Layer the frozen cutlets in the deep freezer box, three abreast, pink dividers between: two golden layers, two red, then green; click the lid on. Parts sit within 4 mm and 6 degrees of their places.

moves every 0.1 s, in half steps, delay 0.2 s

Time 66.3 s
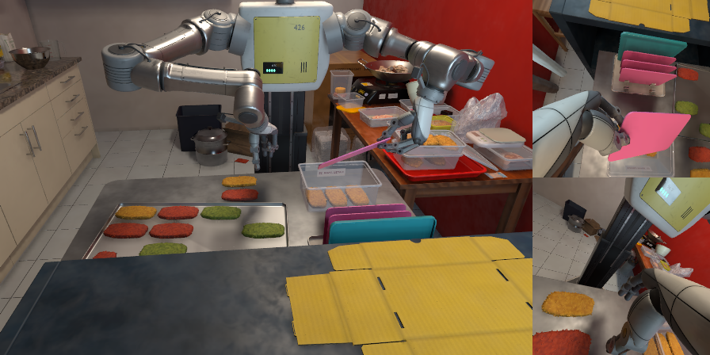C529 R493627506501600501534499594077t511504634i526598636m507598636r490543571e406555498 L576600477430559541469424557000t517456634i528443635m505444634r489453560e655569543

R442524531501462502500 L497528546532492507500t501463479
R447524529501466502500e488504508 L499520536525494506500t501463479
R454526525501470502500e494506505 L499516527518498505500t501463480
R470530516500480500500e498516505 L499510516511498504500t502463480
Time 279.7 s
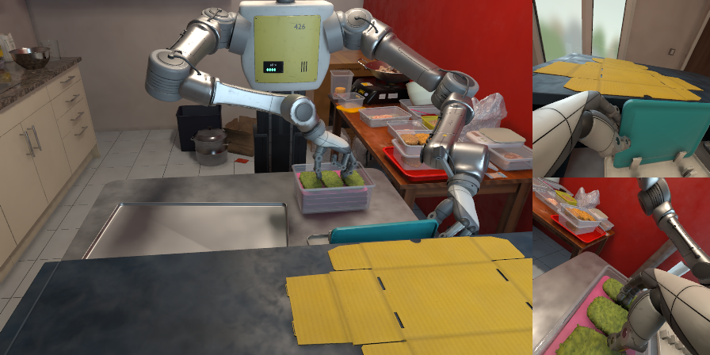C529 R547630491502600500599498512058t512510634i526585635m507585635r489545562e436557486 L585629409431570482478504597005t517460635i526438636m507439636r489456571e639581528

R475468498499500503500t500501500r500499506 L496496506498504501500t502484494i498506497m500508496r500500499
R472476496r500499504 Lt504469486i497511494m499516493r500500497
R474484497501500502500r500500503 L495492504500502500500t504468485i497512494m499516493
R482492499501500502500 L495478504t503473488m498513494r500500497
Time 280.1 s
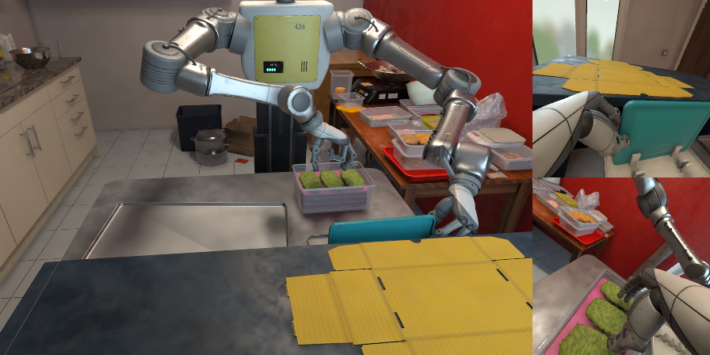C529 R545624491501600500599499512066t512509634i526591635m507592635r490544568e434552486 L585629410431570483482506598002t517459635i526443635m507439635r489456571e640579528

R489496501 L497458503t503473488i496513494r500500497
L499436503t503473487m497512493r500500497
L499424503t503472487i496514494m499513493r500499497
L497420503t503472486i497515493r500499497
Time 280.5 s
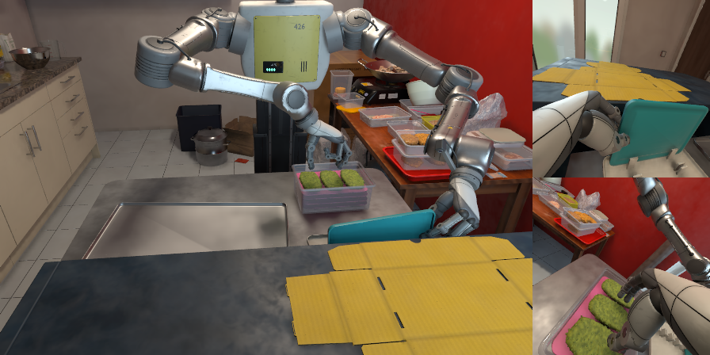C529 R541622490500600500599500512065t512510634i526591635m507592635r490544571e431549486 L585624410431570484483506598000t518456634i525442635m506442635r489456566e641577528

L497426503t503470485i497517492m500514492r500499497e510462493
L497442503t503467482i496519490m500515491r500499497e507468492
L496458502t504465481i494519491m499516491
L496474502t504464481r500499499
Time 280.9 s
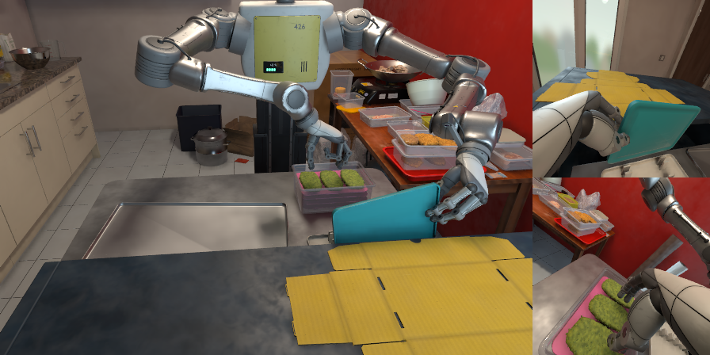C529 R541622490500600500599500512065t512510634i526591635m507592635r490544571e431549486 L585609410431570484483506598000t518456634i527443635m507443634r489455562e644569528

L497482503t504464481r500499499
Lt504463480i492516492m499516490
R497498503 L497496503t504463479
Lt504463480
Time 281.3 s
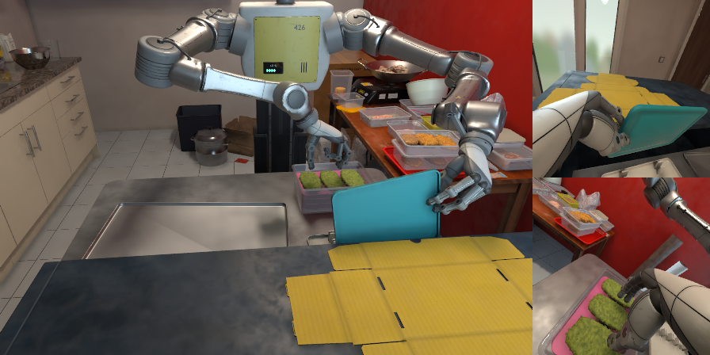C529 R541622490500600500599500512065t512510634i526591635m507592635r490544571e431549486 L585604410431570484483506598000t517456634i529445634m507443635r489454560e646566528

Lt503468483i499520491m498512493
R494498501t500502500i500498500m500498500e502490499 L496494502t501476489i501517493m499508496
R478498495t501506500i500495500m500495500 L497474503t501476489i499516493
R456496490t501509500i500491500m500492500 L497450503t501475489i497514494m501509495
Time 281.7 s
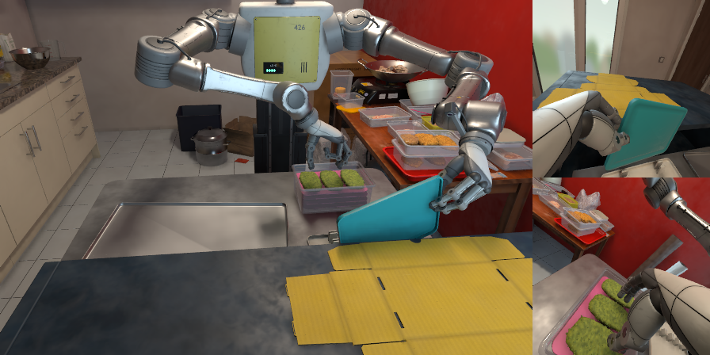C529 R541622490500600500599500512065t512510634i526591635m507592635r490544571e431549486 L585604410431570484483506598000t518455633i525441635m504444634r489454560e646566528

R429492484t502510500i500490500m500490500 L495424504t500475489
R410488478t500502500i500499500m499499500 L493410508502500499500t500475489
R400482474t500506500i500498500m499497500r500500497 L492418526513498499500t500475489
R399478476t500500501i500497500m500497500r499500500 L489444547524498500500t501471486i497516492m500511493
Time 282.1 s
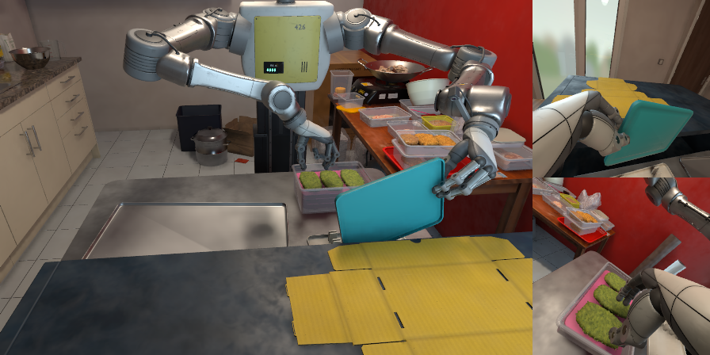C529 R531621487500600500599500511045t514520634i526581635m507582635r490544571e424545488 L585593410431570484483506598000t518456634i524442635m506443634r489454560e647562528

R405476480t500499500i500499500m500499500r500500501 L488474560533496500500t501468483i497518491m500513492
R415478482t500504500i500497500m500498500r500500501e445460534 L489494567538496500500t502465481i497520490m499514492e508462503
R433482485t500502500i500499500r500500501e460468527 L487506568540496501500t502465481e505466502
R454488491t500503500i500498500r500499500 L487506568541496499500t501465481i496518491
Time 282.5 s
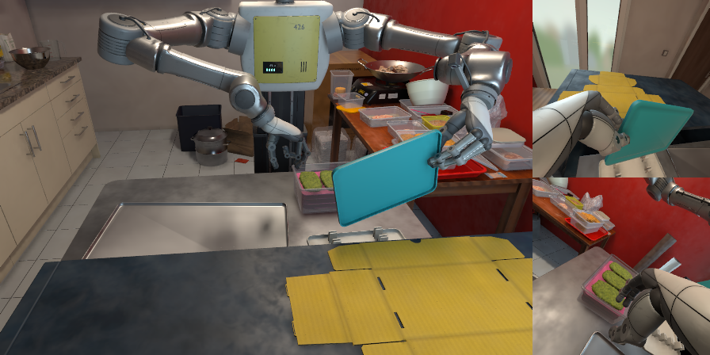C529 R510617482501600500599500511044t514520634i526580635m507581635r489544571e407537496 L583584420431572495480488597000t518456634i524442635m510444634r489454560e650552530

R473494495t500499500r500500501 L487508568541496499500t501464481m502515491
R484496499 L488508569539496499500t501464480
R494496501 L488510569540496501500t501464480i497520490m502513492
L486510570540496501500t501465481m501513492
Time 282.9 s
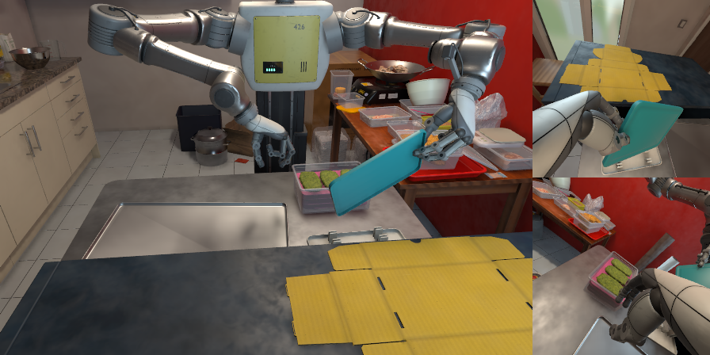C529 R502615479500600500599500511039t514523634i526578635m507579635r489543572e400532501 L581585434431571513477462589000t518456634i523442635m504445633r489454560e651546531

R499498503r500500499 L486516570540496501500t500465481
L488524569541496503500t500465481i494516493m498516491
L489532571540496506500t500464480i493515493
L489536571541494508500t500464480i493514493
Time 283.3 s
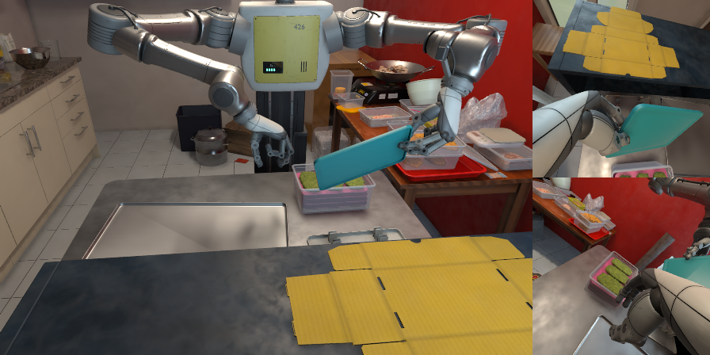C529 R501615479500600500599500512040t514522634i526578635m507579635r489544571e400532501 L578588449430565529474438574000t518456634i528444634m506443634r489454560e652543533

L489542571539492508500t500464480i494515492e504508505
L489544571539492508500t500465481i495518491
L490546573537492509500t500465481i494517492
L488548574538492511500t500464481i492514493
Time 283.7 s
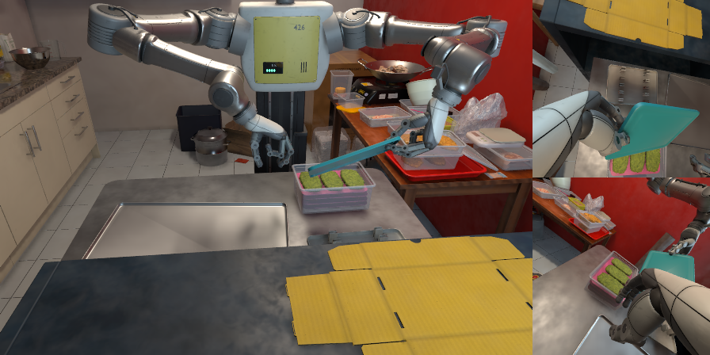C529 R501615479500600500599500512040t514522634i526578635m507579635r489544571e400532501 L576594462425553540474421556000t518456633i528443635m507443634r489454560e654543535

L488550574538492511500t501463480i492512494m498516490
L489546571537492509500t501464480i493515493
L491542566535492508500t500465481i496519491m498514492
L492538559532494507500t500465481i497520490
